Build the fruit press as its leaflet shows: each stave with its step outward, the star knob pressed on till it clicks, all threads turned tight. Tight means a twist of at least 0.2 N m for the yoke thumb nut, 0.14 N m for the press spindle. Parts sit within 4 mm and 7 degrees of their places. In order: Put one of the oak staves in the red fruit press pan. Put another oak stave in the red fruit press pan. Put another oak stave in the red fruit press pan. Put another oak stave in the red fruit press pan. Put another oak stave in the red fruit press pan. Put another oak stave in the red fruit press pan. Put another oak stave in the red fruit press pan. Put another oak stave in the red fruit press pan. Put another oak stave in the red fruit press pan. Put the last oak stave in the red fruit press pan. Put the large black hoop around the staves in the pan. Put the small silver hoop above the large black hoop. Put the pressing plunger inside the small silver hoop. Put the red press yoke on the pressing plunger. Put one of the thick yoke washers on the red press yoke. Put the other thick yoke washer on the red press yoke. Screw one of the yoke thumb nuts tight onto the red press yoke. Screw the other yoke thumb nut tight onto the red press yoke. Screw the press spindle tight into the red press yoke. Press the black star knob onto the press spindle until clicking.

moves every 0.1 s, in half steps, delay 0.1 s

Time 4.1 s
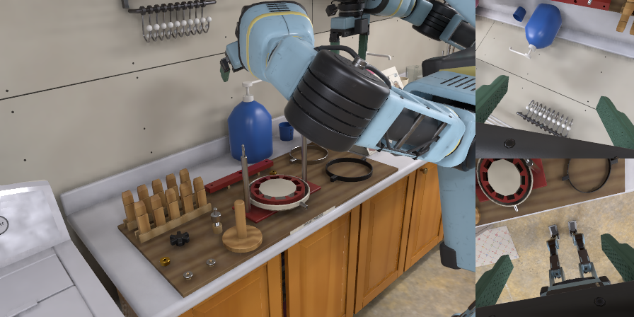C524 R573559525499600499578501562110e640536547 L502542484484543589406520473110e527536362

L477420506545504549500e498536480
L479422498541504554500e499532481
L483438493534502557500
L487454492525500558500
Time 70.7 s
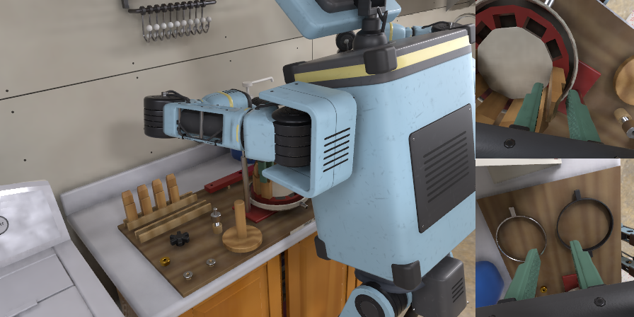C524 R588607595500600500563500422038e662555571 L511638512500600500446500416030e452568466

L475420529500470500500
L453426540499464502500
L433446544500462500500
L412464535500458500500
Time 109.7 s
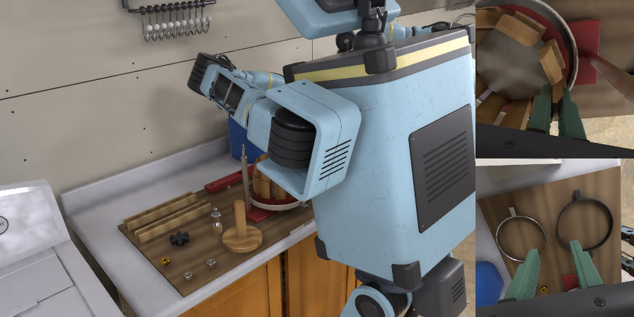C524 R588607595500600500563500422038e662555571 L535639532500600500594500535010e479552491

L500502500500500500520
hold
hold
L500500500
hold
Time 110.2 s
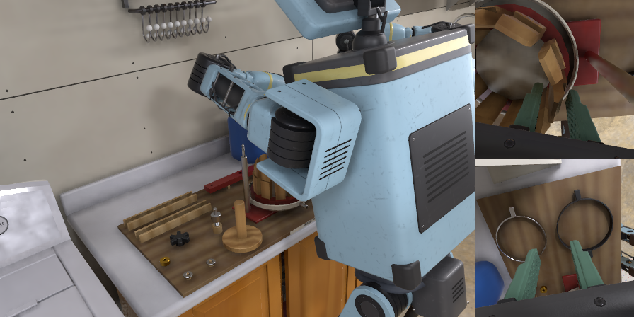C524 R588607595500600500563500422038e662555571 L535639532500600500594500535030e479552491

hold
hold
hold
R505486497 L500480500
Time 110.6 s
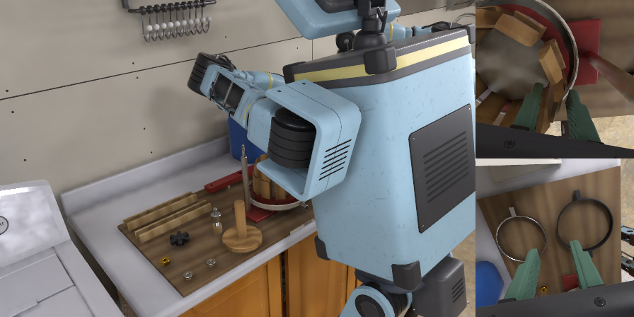C524 R588607595500600500563500422038e662555571 L535639532500600500594500535030e479552491

R515476491 L497454498500502500508
R536488477 L482424491500504500500
R557514463 L464406482500506500500
R563548463500496500500 L441404471500508500500
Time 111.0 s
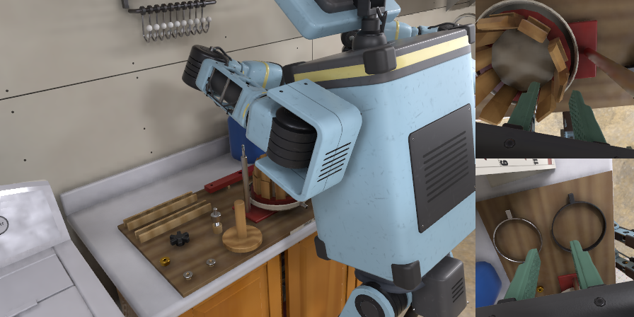C524 R593604591500600500563500422038e666556569 L532627531500600500594499533038e477547488

R553578468 L424416461499510502500
R536598477498494499500 L411432455497510500500e438462418
R523604487500494500500 L405442453497510500500
R513606493499494502500 L400450449499512502500
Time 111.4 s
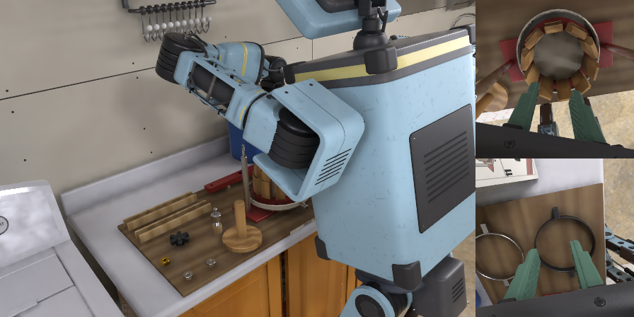C524 R604625585500600500566500425038e678566561 L513608521500600500597500526038e461535467

R509608495 L398456448499512502500
R505602497500496500500 L397458447500512500500
R502590497 L395462445500512500500
R501562498 L395468443499512502500
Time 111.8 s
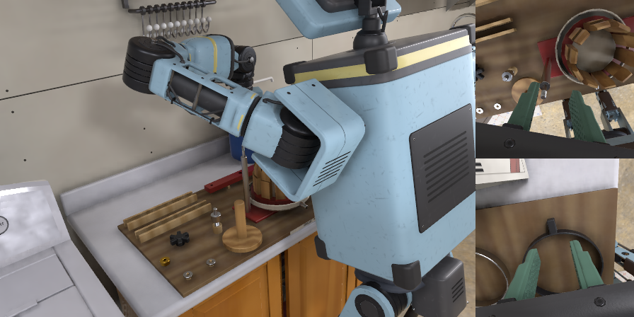C524 R605645585500600500568500427038e677569561 L494600510501600501598499518038e451535451

R500536500 L396470441499512502500e471512401
R500516500 L397474439499510502500e477516400
L396482438499510502500e483522408
L396490435499510502500e488528409
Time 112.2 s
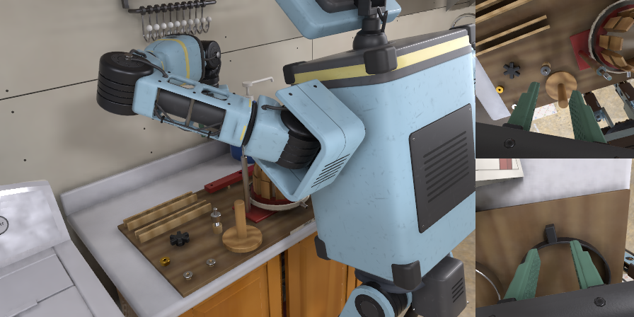C524 R606652585500600500569500427038e675570563 L472594497501600501600499509038e444539428

L396498431499510502500e493534413
L399508431499510502500e497536416
L404520432499508502500
L417540440499508502500
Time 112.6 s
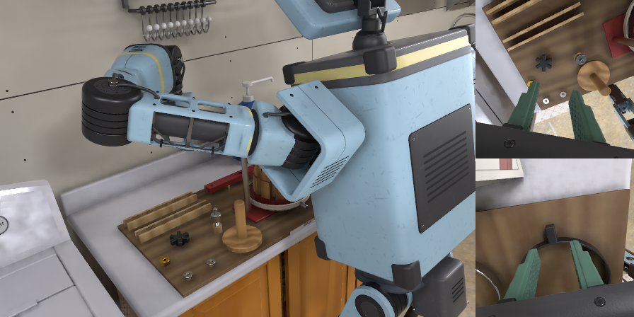C524 R606652585500600500568500427038e675570563 L448595481500600501600500501038e443548404

L435554454499506502500
L464550474
L488536493
L500518500
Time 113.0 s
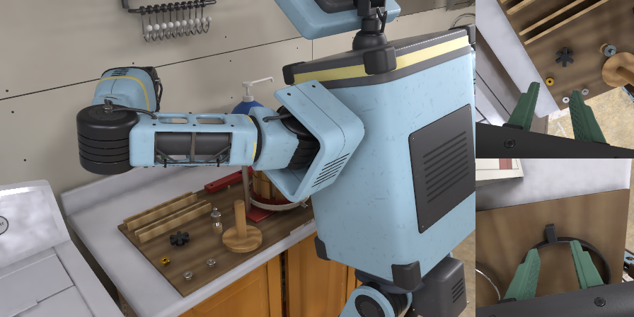C524 R605652585500600500568500427038e675570563 L439604474500600500600500498038e443554398

hold
L500500500
hold
R499504502
R501518506
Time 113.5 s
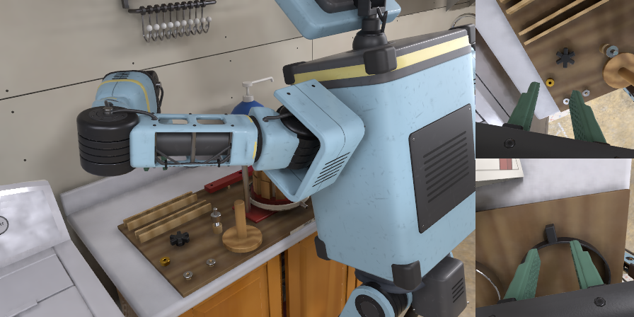C524 R605652585500600500568500427038e675570563 L439606474500600500600500498038e443555398

R505532509500502500492
R507542511
R504546508
R502542504
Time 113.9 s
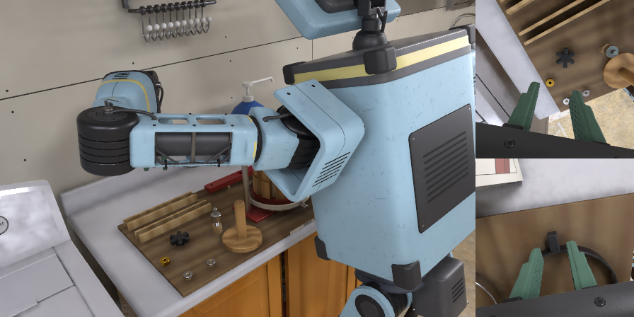C524 R606658586500600500568500427030e673571564 L439606474500600500600500498038e443555398

R502532501
R500518500
hold
hold
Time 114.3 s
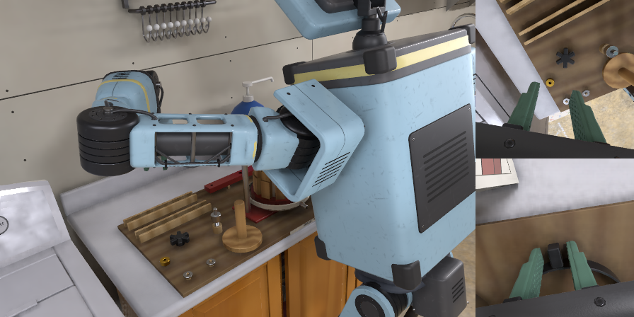C524 R606665587500600500568500427030e671572566 L439606474500600500600500498038e443555398

R500498500500502500470
hold
R500500500
hold
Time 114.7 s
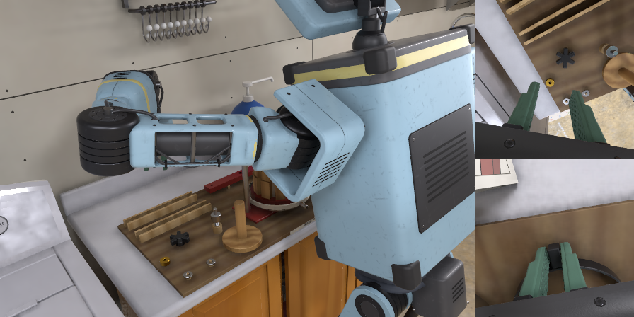C524 R606665587500600500567500426014e671572566 L439606474500600500600500498038e443555398

hold
hold
R500482500500504500500
R497460500500510500500
R485426496500528500500
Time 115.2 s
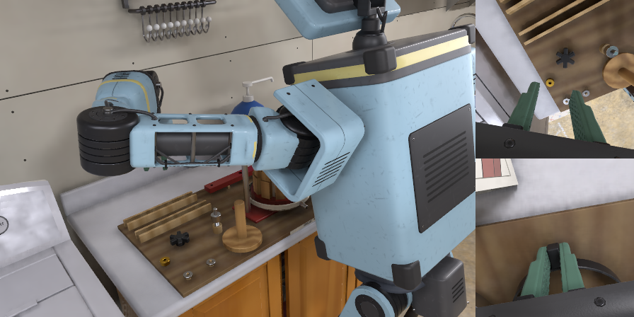C524 R607662587501600501566500425014e671572566 L439606474500600500600500498038e443555398

R473400489499548502500
R459390481499562502500
R447396476497570500500
R437404473498576499500
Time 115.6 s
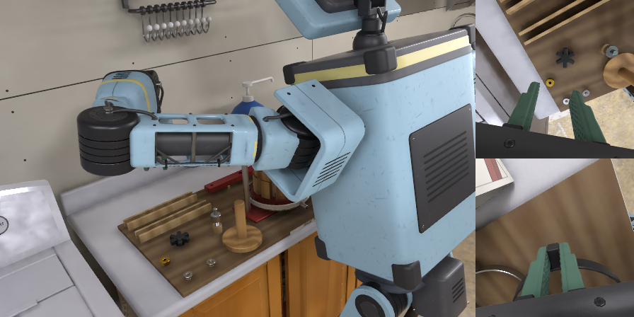C524 R598639583500600501526501403014e672568565 L439606474500600500600500498038e443555398

R431408471498580499500
R426412467500580500500e444462535
R425416466499580502500e436454533
R424418461499576502500
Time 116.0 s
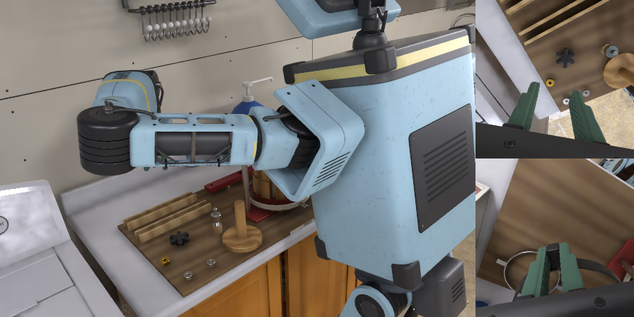C524 R585622577501600501473501404014e663563571 L439606474500600500600500498038e443555398

R425424453500572500500
R424430445502564501500
R424434438502554501500
R429440429502534501500e417446511
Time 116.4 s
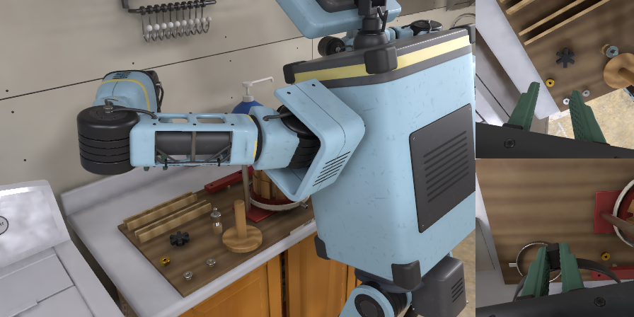C524 R568606566501600500429501429014e647553577 L439606474500600500600500498038e443555398

R432448421502514501500e415444504
R437456415e413448497
R439462409
R444472403
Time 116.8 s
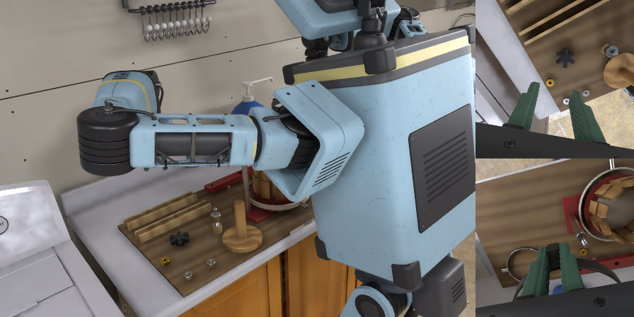C524 R553595545501600500422501437013e623539578 L439606474500600500600500498038e443555398

R447482399502500501500
R448492398
R451504398e402468466
R456528404e401480460
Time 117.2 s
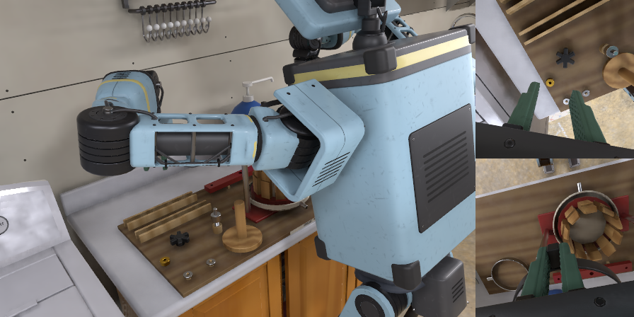C524 R543593525501600500422501437013e606533574 L439606474500600500600500498038e443555398

R460554415
R471584439
R483600464
R492600484
